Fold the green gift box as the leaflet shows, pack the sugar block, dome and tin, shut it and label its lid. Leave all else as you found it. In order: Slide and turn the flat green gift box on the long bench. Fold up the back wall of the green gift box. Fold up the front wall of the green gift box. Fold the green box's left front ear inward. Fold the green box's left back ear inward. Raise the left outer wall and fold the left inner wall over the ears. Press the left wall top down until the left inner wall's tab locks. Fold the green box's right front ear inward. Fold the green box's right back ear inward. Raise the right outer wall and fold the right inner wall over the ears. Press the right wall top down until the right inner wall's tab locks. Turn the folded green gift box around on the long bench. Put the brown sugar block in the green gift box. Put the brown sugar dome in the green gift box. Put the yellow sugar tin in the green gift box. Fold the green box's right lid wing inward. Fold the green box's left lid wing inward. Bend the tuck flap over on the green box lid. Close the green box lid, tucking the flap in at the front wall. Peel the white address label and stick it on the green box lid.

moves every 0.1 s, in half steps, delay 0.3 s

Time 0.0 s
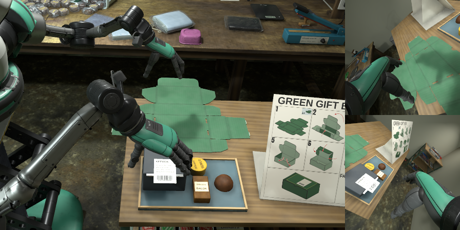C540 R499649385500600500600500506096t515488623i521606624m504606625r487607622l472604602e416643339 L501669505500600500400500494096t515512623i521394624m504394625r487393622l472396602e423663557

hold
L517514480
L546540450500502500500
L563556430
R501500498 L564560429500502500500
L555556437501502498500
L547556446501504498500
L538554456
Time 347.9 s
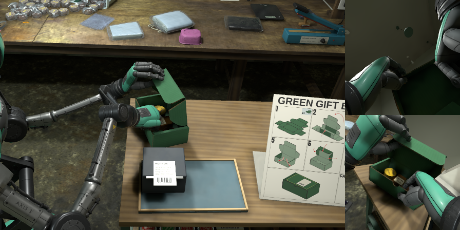C540 R489697468503595532584481550000t517539623i517551624m507545563r490543556l478542550e448682360 L498664491599492492510598518000t516459624i522446625m505446625r486448623l473450609e377704474

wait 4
L510512504495500509500
L507494501491500519500e475506534
L503480500488500529500e460506571
L503474500487500534500e459498599
L503476500485500532500e469486618
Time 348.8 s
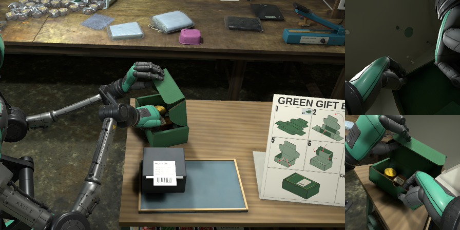C540 R489697468503595532584481550000t516539623i517551624m507545563r490543556l478542550e448682360 L498664492599492492509598517000t516459624i523446625m505447625r487448622l473450609e377704474

L506482500485500532500e479470630
L504488501488500529500
Ri506471482
hold
L503502500499500502500
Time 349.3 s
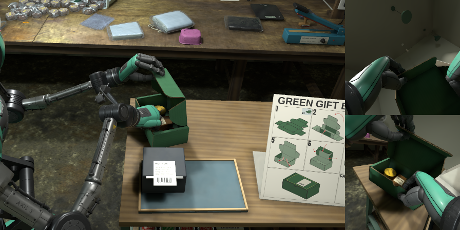C540 R489697468503595532584481550000t516539623i517550624m507545563r490543556l478542550e448682360 L498659491598518491483598507000t517459624i523447625m505449624r488451621l473450609e368702500

hold
hold
Lt500480492i497513494m500506497r501504498
Lt500495498i499503499m500501499r500501500
Lt500501500i500499500m500499500r500499500l500499500
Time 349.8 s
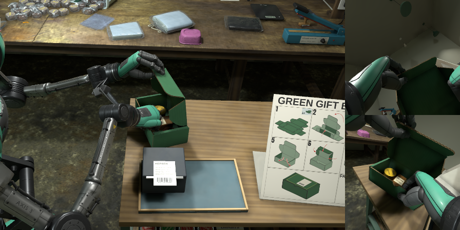C540 R489697468503595532584481550000t516539623i517550624m507545563r490543556l478542550e448682360 L498658491596525490475597504000t517459624i523447625m505449624r488451621l473450609e368698510

Lt500501500i501499500m500499500r500499500l500498500
Lt500502500i501498500m500498500r500498499l500497500
Lt500502500i501498500m500498500r500497500l500497500
Lt500507500i500493500m500492500r500492500l500493500
Lt499512500i500487499m500487500r500488500l499484500
Lt499516500i498483498m500483500r500484500l499480501
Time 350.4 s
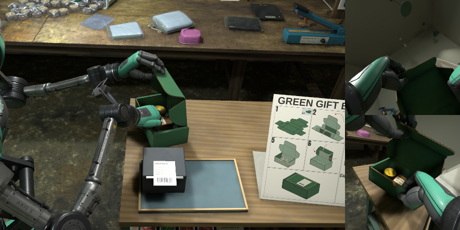C540 R489697468503595532584481550000t517539623i517550624m507545563r490543556l478542550e448682360 L498658491596525490475597504002t517462624i524443626m505446624r487449621l473448609e368698509

Lt499518500i497479498m500482501r500483500l499484501
Lt499512500i498489500l500487500
Li499496501r500489500l501491499
hold
Li500502501r500496500
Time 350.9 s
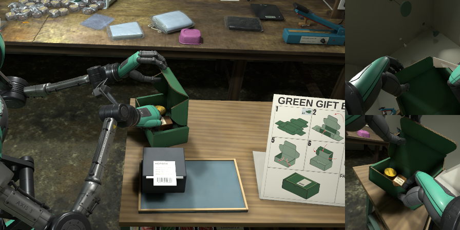C540 R489697468503595532584481550000t517539623i517550624m507545563r490543556l478542550e448682360 L498658491596525491475597504044t515482624i521421624m504425625r487428622l472425610e368698509

hold
hold
Rt500528486i506470481 L503500500499500502500
L502498501496500510500
L502496501491500519500
L499496502490500523500
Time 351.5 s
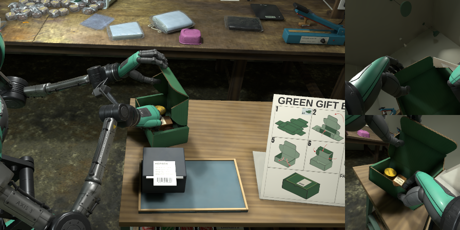C540 R489697468503595532584481550000t517539623i517550624m507545563r490543556l478542550e448682360 L498658491596525491475597504050t515486624i521421626m504421625r487420622l473418609e368698509

L496494502493498520500
L486488501497498513500
L477484499
L473482498
L472480499
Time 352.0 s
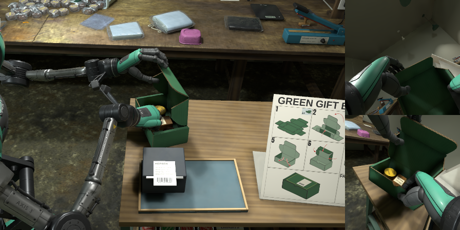C540 R489697468503595532584481550000t516538623i517550624m507545563r490543556l478542550e448682360 L497657491592537489462593498050t515486624i521421626m504421625r487420622l473418609e368687525

L472480499
L477472499498498506500
L497452495492490525500e539444544
L512438492488480545500e588428545
L519442487486476556500e619432521
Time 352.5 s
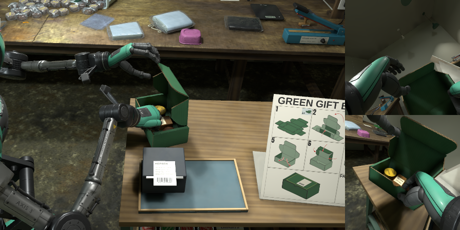C540 R489697468503595532584481550000t516538623i517550624m507545563r490543556l478542550e448682360 L490652491591539489460592498050t515486624i521421626m504421625r487420622l473418609e364682530

L522454484486476559500
L526464485486478559500
L529476488486480559500
L536490492490486560500e612434457
L545504494496494563500e595424458
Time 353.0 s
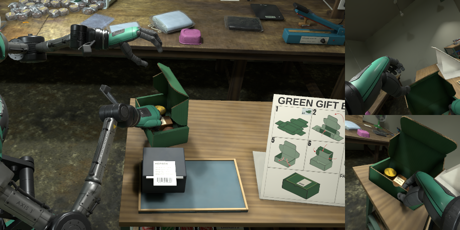C540 R489697468503595532584481550000t516538623i517550624m507545563r490543556l478542550e448682360 L491640488572569497432570480050t515486624i521421626m504421625r487420622l473418609e385668537

L558518500497498564500e583426450
L568530504499502562500
L574544506498502557500
L574552506499502552500
L556542506500500537500
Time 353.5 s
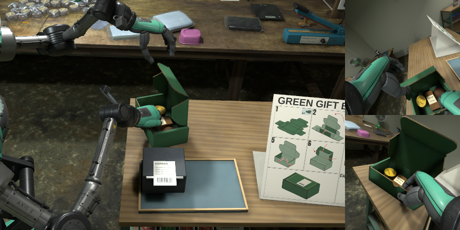C540 R489697468503595532584481550000t516538623i517550624m507545563r490543556l478542550e448682360 L500640486525597496408523469050t515486624i521421626m504421625r487420622l473418609e413651525

L527522505500500516500
hold
hold
hold
hold
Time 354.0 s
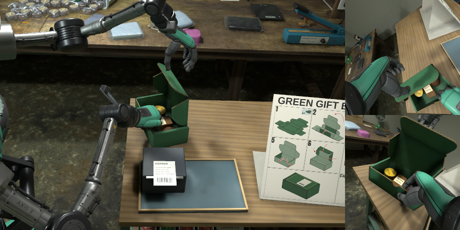C540 R489697468503595532584481550000t516538623i517550624m507545563r490543556l478542550e448682360 L512649486486599495406486471050t515486624i521421626m504421625r487420622l473418609e426639510

R502514501t499520492i504478488
R502508501497502500500t500506498i501493497
R500502503499504502500t500499500i500501500
R500498503499504502500t500499500i500501500 L502504501
R500492503t500499500i500502500 L503514500499502502500
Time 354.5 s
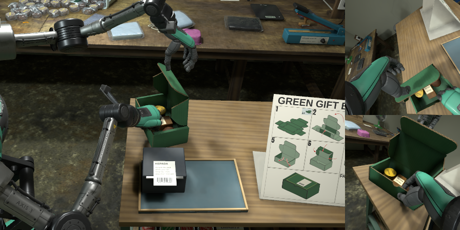C540 R489697468503595531584481550000t516538623i517550624m507545563r490543556l478542550e448682360 L512649487487599495405487470050t515486624i521421626m504421625r487420622l473418609e426639510

R499484502500502500500t500499500i500502500 L503524497499504502500
R497466500t500495499i499508500m500500502r500499502l500499501 L494524495500504500500
R494450498t499491500i498512501m500498504r500498504l500499503 L481518491
R487448491499500502500t499493500m500499507l501498506 L474516490
R479454479496500505500t499497501i499506501m500500504r500499506l501499504 L473516492
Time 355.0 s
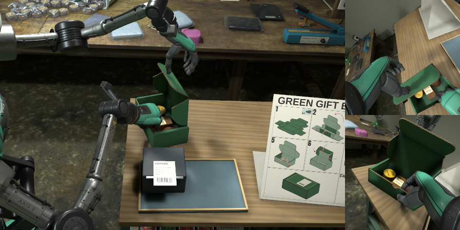C540 R489695468503595531586482548000t516534624i517553624m507545563r490543556l478542550e449681362 L513653486487599495405486472050t515486624i521421626m504421625r487420622l473418609e426641510

R478460455493500508500m500500502l501498503 L474522490
R480466435491498511500i500501500m500500502r500500504l501499503 L475528492
R496472428485496505500i500501500e514472456 L480534493t500501501
R515474431479492500500m499500502r500500502l500500502 L484536494
R529476430474492496500m499500502 L490538496
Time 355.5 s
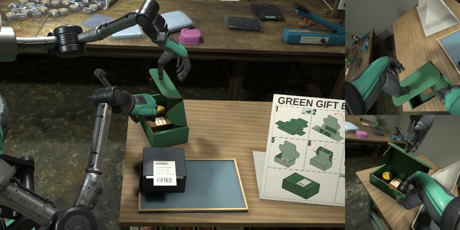C540 R485683461499596528587486548012t515527624i515565625m507543569r490541563l479539556e452678361 L506657484487599495405486472049t515485624i521421626m504421625r487420622l473418609e423646514

R535476427474492496500m500500502r500499501l500500501 L494540498t500501500
R543480420474492496500m500500502 L494542498e486518509
R545482417479490497500m500500502 L494542498501500498500
R537492421498474493500 L491538498505500488500t500496500
R526500427518458489500 L485538495510500477500
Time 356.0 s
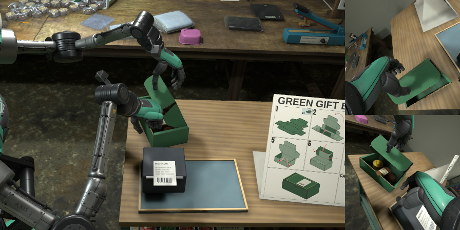C540 R490676442499600509583495555013t515527624i515566625m506543572r490540566l479539559e455670351 L503666483487599495405486472053t515489625i521421626m504421625r487420622l473418609e420653516

R518504431527450487500 L478532494513500466500t500492500
R515502431530448487500 L474528490514500462500t500492499
R518502431532448488500 L474528490514500459500
R521502431532450488500 L475530492513500461500t501495499
R523504430532450488500 L480532493514502462500m499500500
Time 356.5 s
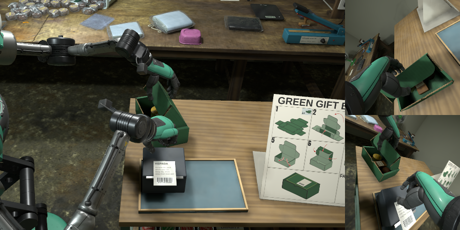C540 R498675423504598517562484577013t515527624i515566625m506543574r490540566l479539559e446665330 L500675482504600502404505472052t515488625i521421626m504421625r487420622l473418609e413661521

R522504432532450488500 L482532493513502466500
R521506433532448488500 L491524498506500487500
R521506433530446487500 L502516501496500510500i500503500m500502500
R521506433530446487500 L509510502492500522500t500497501
R518508439528448490500 L510512504490500523500i500504500
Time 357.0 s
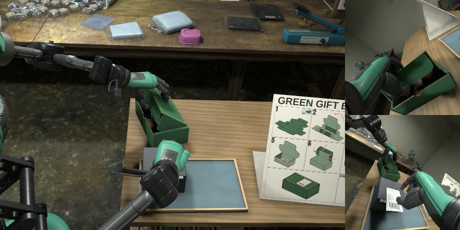C540 R503675405500589546521455587013t515527624i515566625m506543574r490540566l479539559e434666319 L495681480536592513411538475051t515485624i521418626m504419626r487420622l473418609e399670527

R512506465518466494500 L507512504492500525500e521486494
R504502490507484498500 L506514502493500523500i500504500m500503500
L505510504t500494499i500501500m500502500r500504500l500505500
Lt500491499i500503500r500505500
L503510503
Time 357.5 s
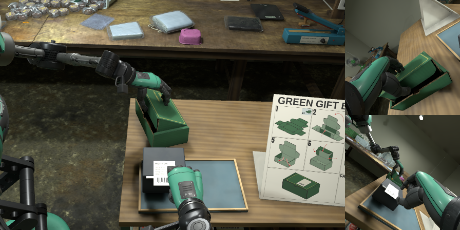C540 R507676392487576564485435574013t515527624i515566625m506543574r490540566l479539559e441671329 L496682480521598507406522473053t515488625i521421625m504420625r487420622l473418609e402668526

hold
hold
hold
R503502503
hold
R503502503
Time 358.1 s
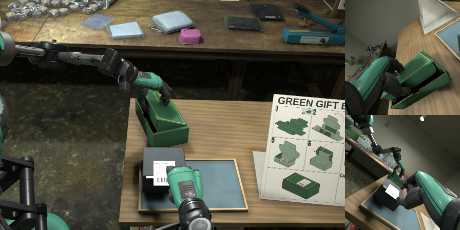C540 R506675392486576563484435575013t515527624i515566625m506543574r490540566l479539559e442671330 L496682480518598507406520473052t515488625i521421625m504420625r487425622l473423609e404667526

hold
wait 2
R501520498516500503500 L494510500t500494499i500501500m501500500r500498500l499499501
R498540496533500508500 L489512498498500506500t500501500i500494500m500495500r500491501l500495501
R497548495542500510500 L484512497498500509500t500510500i500488500m500490500r500484500l500487499
R498540496540500509500 L485512495498500511500t500513500i500488500m500490500r500484500l501487498
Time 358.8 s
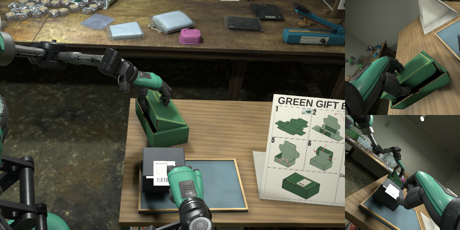C540 R507676392486576564484435574013t515528624i515566625m506543574r490540566l479539559e442671330 L496682480518598507406520473052t515488625i521421625m504420625r487425622l473423609e404667526

R500528500533500508500 L487512497497500513500t500510500i500490500m500491500r500489499
R499518504523500504500 L487514497495500512500t500505500i500494500
R497510513511500502500 L487514497495500512500i500496500m501497501l499497499
R495506524 L487514497495500512500l499497499
R494502532 L487512497497500513500i501500500m501502501
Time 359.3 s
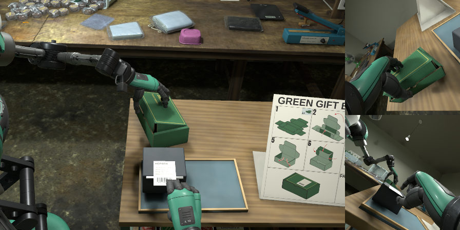C540 R506684392482550585490413549013t515528624i515566625m506543574r490540566l479539559e439680337 L492684479513599505405513473081t515501625i521405625m504405625r487406622l473407608e403668526

R492500533 L487510497497500513500i500502500m501505501
R496500523 L490508496495500512500i500503500m500508501
L493508496496500510500m500508500
L494510498498500509500i500501500m500508500
L494514498i500501500m500509500
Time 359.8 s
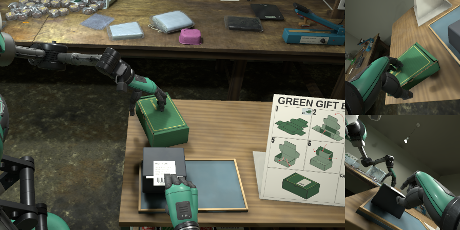C540 R504685399482547586490412546013t515528624i515566625m506543574r490540566l479539559e438683340 L488686478504600502404504473084t515501625i521404625m505400625r487405621l472404607e403668525

Lm500510501
Lm500511501
Lm500511501
Lm500512501
L496512499m500513501
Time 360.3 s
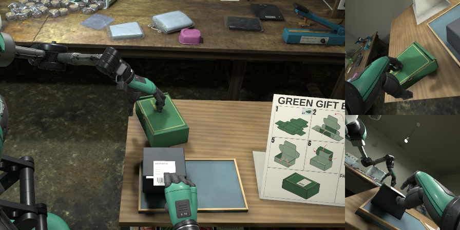C540 R504685400482547586490412546013t515528624i515566625m506543574r490540566l479539559e438683341 L487686477502600501404502472083t515501625i521405625m504401624r487405621l472404607e403669525

Lm500513501
hold
Lm500512501
Lm500511502
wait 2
R500498500
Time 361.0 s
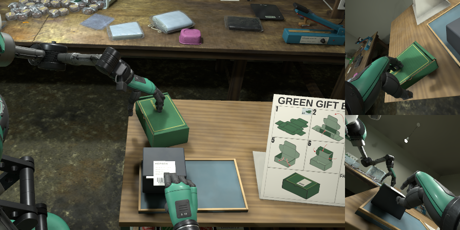C540 R504685400482547586490412546013t515528624i515566625m506543574r490540566l479539559e438683340 L487686477502600501404502473080t515501625i521406625m504406625r487405621l472404607e403669525

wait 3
R500502503t500505500i500496500 L497502500m500509501
R499502504 L497492500498502506500
R499502504t500505500i500495500 L500484500499512507500
Rt500504500i500495500 L503478503500524506500m500499500
Rt500504500i500495500 L502476507500532506500m500493499
